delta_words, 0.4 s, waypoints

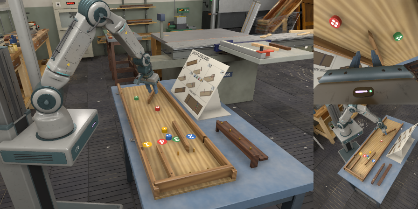R -37 486 1236, 21 91 35, -86 0 52, 32. Base. Camera 1419, -1 42 91, 100 3 0

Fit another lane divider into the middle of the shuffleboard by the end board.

R left 8 down 1 away 82 tipaway 1 ccw 20 B500500500
